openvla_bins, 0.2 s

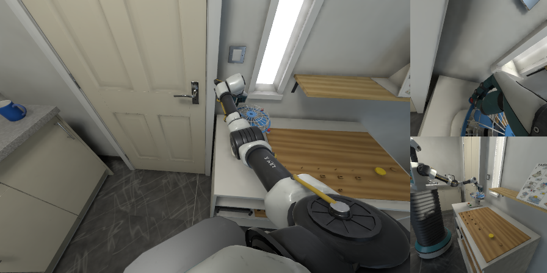R 173 -180 865, -1 66 75, 49 -65 58, 0, tips 15 42 123, 23 50 125, 6 50 123, -10 43 56, -22 41 51. Base. Head -26 47. Camera 705, 1 -67 -74

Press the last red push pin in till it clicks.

128 128 129 128 128 128 0 128 128 128 128 128 128 128 128 128 128 128 128 128 128 128 128 128 128 128 128
